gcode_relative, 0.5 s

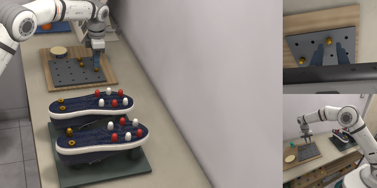R 578 381 847, 0 0 -100, -5 -100 0, 28. Base. Camera 281 -868 1663, 30 74 -60, 95 -31 10

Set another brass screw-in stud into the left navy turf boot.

G91 G1 X1.9 Y0.7 Z-11.8 A-0.4 B-0.1 C1.9 S27.7
